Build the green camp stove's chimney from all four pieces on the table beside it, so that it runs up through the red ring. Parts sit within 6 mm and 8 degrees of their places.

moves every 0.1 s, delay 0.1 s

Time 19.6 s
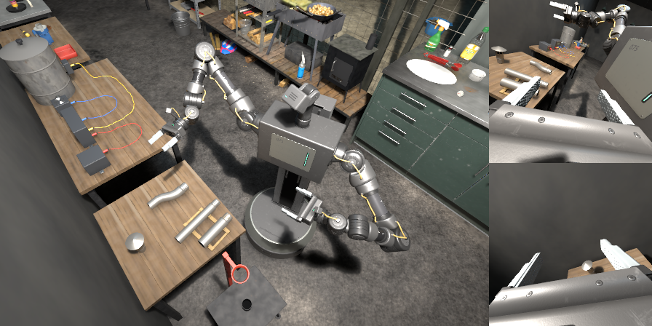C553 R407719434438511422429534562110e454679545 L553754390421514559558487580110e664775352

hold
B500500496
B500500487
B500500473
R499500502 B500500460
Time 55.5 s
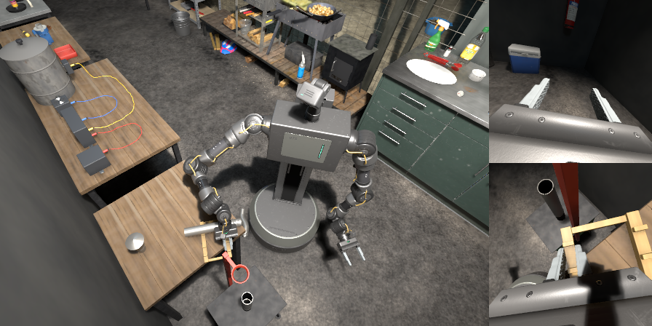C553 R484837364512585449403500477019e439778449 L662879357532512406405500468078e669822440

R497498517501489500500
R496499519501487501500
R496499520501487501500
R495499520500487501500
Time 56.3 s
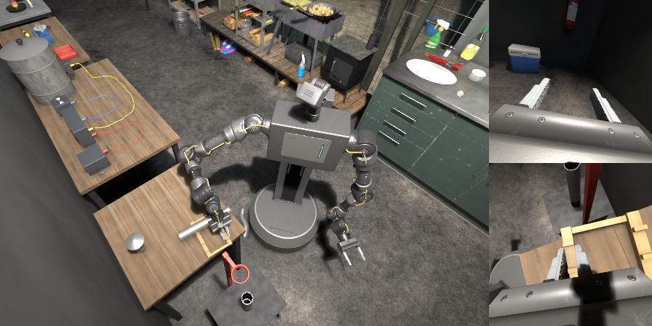C553 R480837378529585457417500445019e432772462 L662879358532512406405500468078e669822440

R492499521500487501500
R492499521501487501500
R492500519501488501500
R493500516500490501500
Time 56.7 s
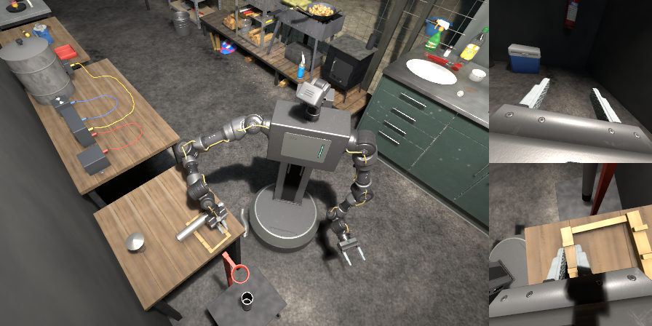C553 R477837387536586463429500430019e429767468 L662879358532512406405500468078e669822440

R495500512500493501500
R497501508501495501523
hold
hold
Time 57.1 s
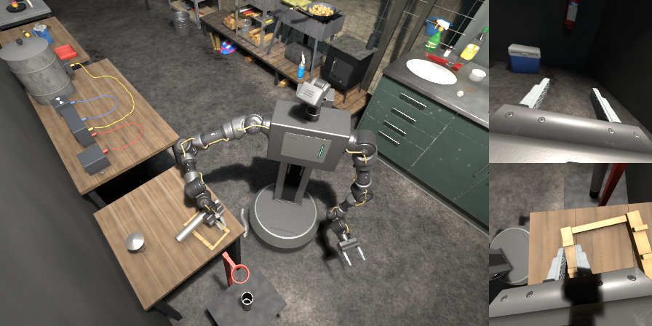C553 R475837391540586467436500423019e427765471 L662879358532512406405500468078e669822440

hold
hold
R500500501500500500500
hold
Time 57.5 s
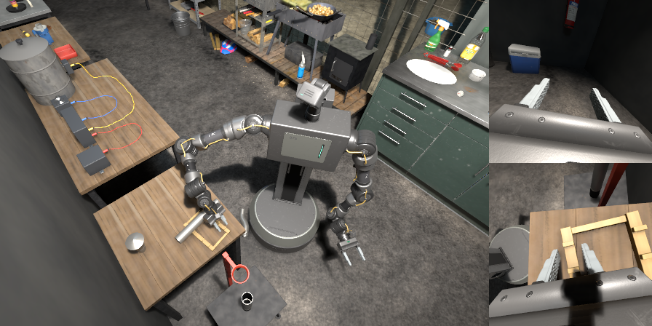C553 R475837391539586467436500423042e427765470 L662879358532512406405500468078e669822439

R499495501
R499489501
R497478502
R496468504500501500505
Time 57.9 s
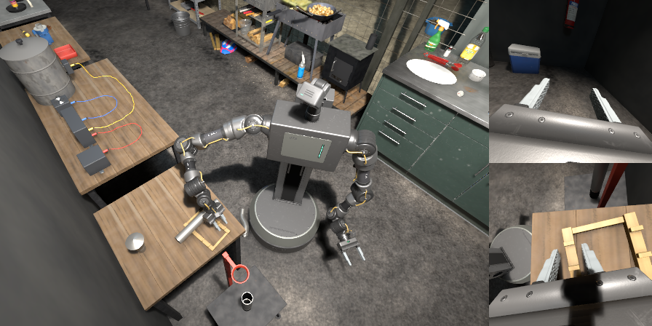C553 R475834392539586468436500423042e427764471 L662879357532512406405500468078e669822439

R495461505500502500500
R496460507500504500513
R499464510500510500500
R501471514500516500508
